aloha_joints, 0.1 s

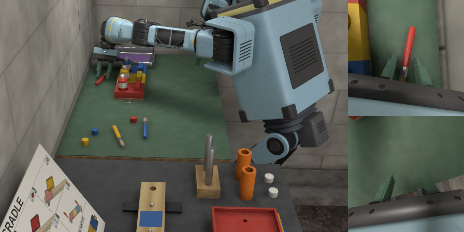R joints 120 -9 -85 116 -100 93 -90, 274 127 141, 21 15 -97, 57 -82 0, 54. L joints 113 19 -111 39 -94 95 -42, 631 356 15, -22 42 -88, 89 46 0, 36. Torso joints 409. Base. Camera -846 1510 898, 58 -64 -50, -73 -68 3
[1.981, 0.335, -1.930, 0.688, -1.645, 1.662, -0.736, 0.33, 2.095, -0.161, -1.475, 2.031, -1.738, 1.621, -1.563, 0.49, 0.409, 0.000, 0.000, 0.000]

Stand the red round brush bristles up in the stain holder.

[1.982, 0.339, -1.930, 0.694, -1.645, 1.661, -0.732, 0.33, 2.096, -0.161, -1.475, 2.031, -1.737, 1.622, -1.564, 0.49, 0.409, 0.000, 0.000, 0.000]
